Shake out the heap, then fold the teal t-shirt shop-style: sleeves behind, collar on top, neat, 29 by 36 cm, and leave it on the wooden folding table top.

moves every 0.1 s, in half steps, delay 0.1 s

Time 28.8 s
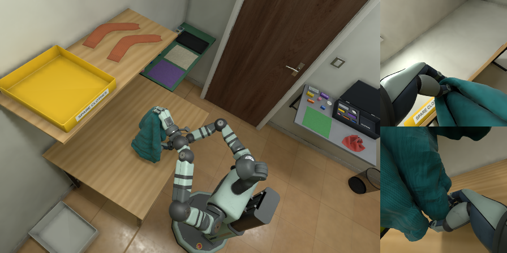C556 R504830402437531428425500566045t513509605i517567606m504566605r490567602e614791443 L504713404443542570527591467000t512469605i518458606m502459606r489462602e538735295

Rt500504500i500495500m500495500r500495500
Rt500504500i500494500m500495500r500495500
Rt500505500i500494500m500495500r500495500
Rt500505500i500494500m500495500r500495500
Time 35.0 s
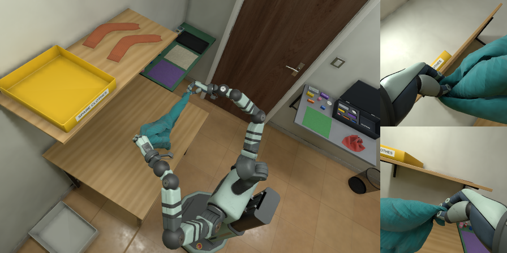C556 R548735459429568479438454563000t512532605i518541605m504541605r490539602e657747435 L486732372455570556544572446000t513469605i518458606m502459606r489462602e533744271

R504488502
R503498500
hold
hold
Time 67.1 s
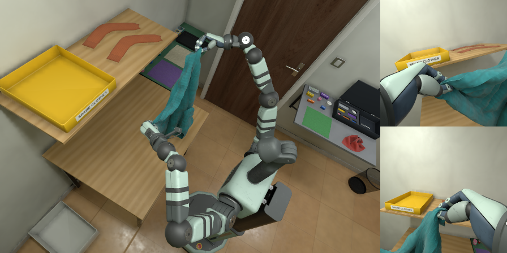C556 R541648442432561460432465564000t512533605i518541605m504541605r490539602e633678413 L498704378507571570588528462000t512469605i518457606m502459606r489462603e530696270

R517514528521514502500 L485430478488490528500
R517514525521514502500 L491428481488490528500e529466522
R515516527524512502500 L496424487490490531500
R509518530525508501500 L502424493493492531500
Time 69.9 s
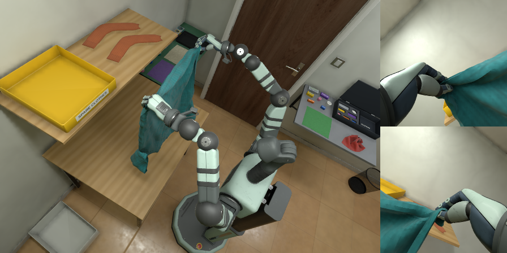C556 R544661464425566506445434551000t512533605i518541605m504541605r490539602e649679416 L494660374450569552564570468000t512469605i518458606m503459606r489462603e552676283

hold
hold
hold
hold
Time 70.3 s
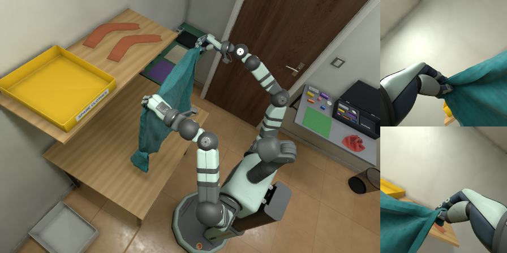C556 R544661464425566506445434551000t512533605i518541605m504541605r490539602e649679416 L494660374450569552564570468000t512469605i518458606m503459606r489462603e552676283

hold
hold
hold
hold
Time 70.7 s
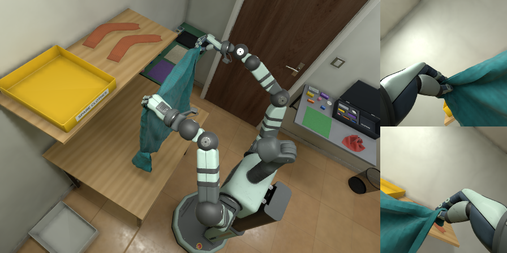C556 R544661464425566506445434551000t512533605i518541605m504541605r490539602e649679416 L494660374450569552564570468000t512469605i518458606m503459606r489462603e552676283

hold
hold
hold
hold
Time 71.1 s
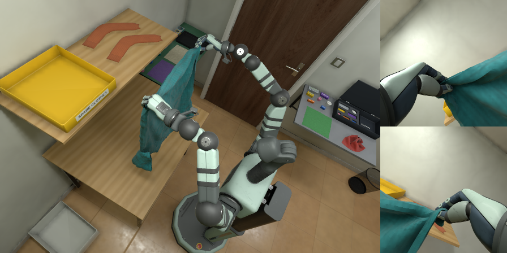C556 R544661464425566506445434551000t512533605i518541605m504541605r490539602e649679416 L494660374450569552564570468000t512469605i518458606m503459606r489462603e552676284

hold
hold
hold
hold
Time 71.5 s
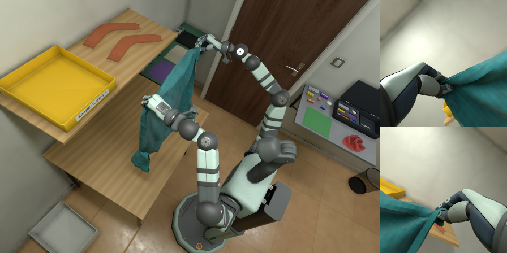C556 R544661464425566506445434551000t512533605i518541605m504541605r490539602e649679416 L494660374450569552564570468000t512469605i518458606m503459606r489462603e552676284

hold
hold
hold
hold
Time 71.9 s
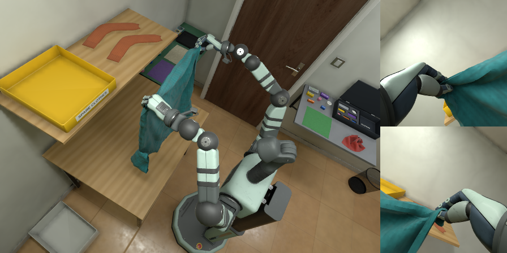C556 R544661464425566506445434551000t512533605i518541605m504541605r490539602e649679416 L494660374450569552564570468000t512469605i518458606m503459606r489462603e552676284

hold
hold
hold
R504498502 L502498493
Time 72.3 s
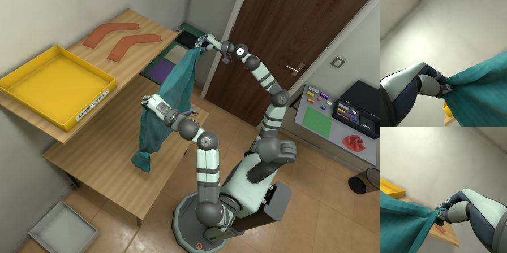C556 R544661464425566506445434551000t512533605i518541605m504541605r490539602e649679416 L494660374450569552564570468000t512469605i518458606m503459606r489462603e552676284

R507498505 L499498490
R508498506 L496498487
R508498506 L496498487
R508498506 L496498487
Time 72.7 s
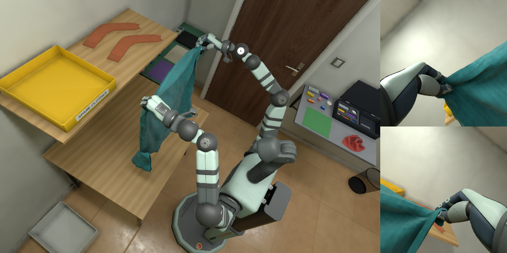C556 R545660465425566506445434551000t512533605i518541605m504541605r490539602e649679417 L493660373450569552564570468000t512469605i518458606m503459606r489462603e552676283

R507498507 L496498487
R508496509 L498500486
R508498509 L498500486
R508498506 L496498487
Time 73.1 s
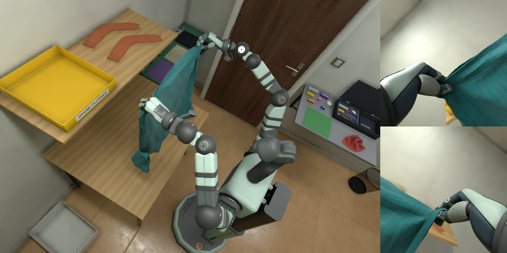C556 R546660467425566506445434551000t512533605i518541605m504541605r490539602e649680418 L492661371451569552564570468000t512469605i518458606m503459606r489462603e551677281

R508498506 L498496489
hold
L500498494
hold
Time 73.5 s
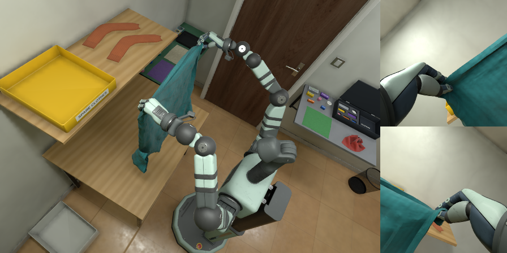C556 R547660468425566506445434551000t512533605i518541605m504541605r490539602e649680418 L491660369451569552564570468000t512469605i518458606m503459606r489462603e551677280

L502500496500500500500
hold
L502498496
hold
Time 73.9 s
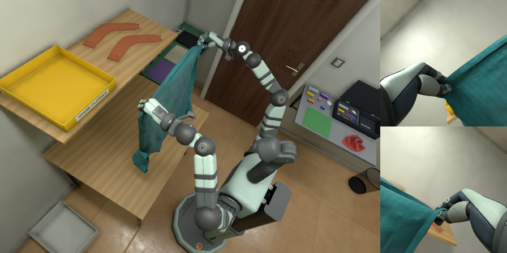C556 R547660468425566506445434551000t512533605i518541605m504541605r490539602e649680418 L491661369451569552564570468000t512469605i518458606m503459606r489462603e551677280

hold
hold
hold
hold
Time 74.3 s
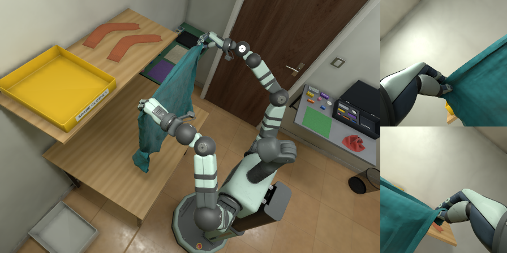C556 R547660468425566506445434551000t512533605i518541605m504541605r490539602e649680418 L491660369451569552564570468000t512469605i518458606m503459606r489462603e551677280

hold
hold
hold
hold
hold
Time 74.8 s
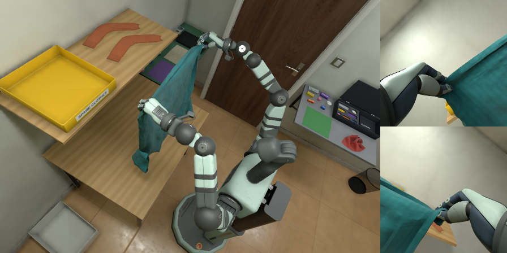C556 R547660468425566506445434551000t512533605i518541605m504541605r490539602e649680418 L491660369451569552564570468000t512469605i518458606m503459606r489462603e551677280

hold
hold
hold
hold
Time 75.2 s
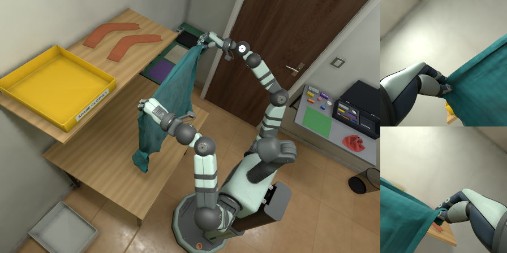C556 R547660468425566506445434551000t512533605i518541605m504541605r490539602e649680418 L491660369451569552564570468000t512469605i518458606m503459606r489462603e551677280

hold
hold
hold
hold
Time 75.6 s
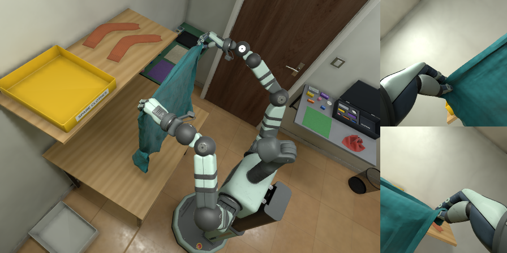C556 R547660468425566506445434551000t512533605i518541605m504541605r490539602e649680418 L491660369451569552564570468000t513469605i518458606m503459606r489462603e551677280

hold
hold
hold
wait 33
R502518493 L504518499e479512498
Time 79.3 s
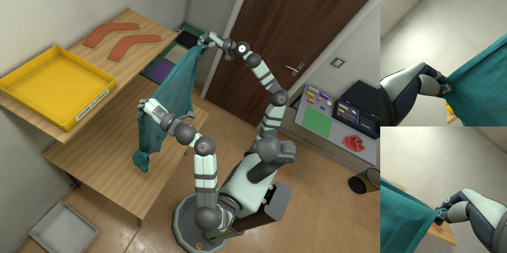C556 R547660468425566506445434551000t512533605i518541605m504541605r490539602e649680418 L491660369451569552564570468000t513469605i518458606m503459606r489462603e551677280

R496544493 L503546506e459524491
R479594503 L481596515e435546486
R467622514 L467620517e433552483
R487558507 L486556505
